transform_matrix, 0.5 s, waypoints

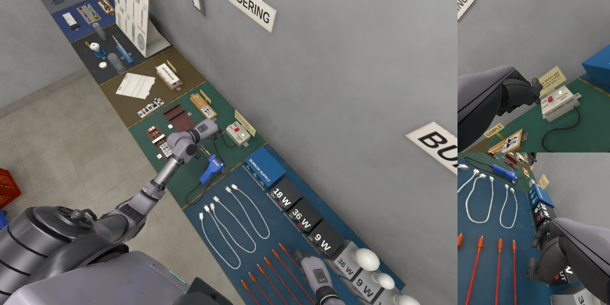R 220 -289 93, 4 3 -100, 77 63 5, 10, tips 15 29 109, 22 64 110, 5 44 74, -11 40 66, -27 38 59. L 520 273 134, 47 -17 -87, -81 30 -50, 0, tips 41 -76 97, 20 -48 123, 5 -40 64, -11 -37 58, -27 -36 54. Base. Camera 208 29 885, 31 19 -93, 52 -85 0
right matrix: -0.631 0.774 0.041 0.220 0.775 0.631 0.030 -0.289 -0.003 0.051 -0.999 0.093; gripper: 0.010; thumb: 0.015 0.029 0.109; index: 0.022 0.064 0.110; middle: 0.005 0.044 0.074; ring: -0.011 0.040 0.066; little: -0.027 0.038 0.059
left matrix: -0.340 -0.815 0.470 0.520 -0.941 0.296 -0.167 0.273 -0.003 -0.499 -0.867 0.134; gripper: 0.000; thumb: 0.041 -0.076 0.097; index: 0.020 -0.048 0.123; middle: 0.005 -0.040 0.064; ring: -0.011 -0.037 0.058; little: -0.027 -0.036 0.054
base: 0.000 0.000 0.000

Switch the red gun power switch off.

right thumb: 0.015 0.029 0.108; ring: -0.011 0.040 0.065
left matrix: -0.288 -0.888 0.357 0.574 -0.957 0.269 -0.105 0.254 -0.003 -0.373 -0.928 0.114; index: 0.021 -0.048 0.123; middle: 0.005 -0.039 0.064; ring: -0.011 -0.037 0.059
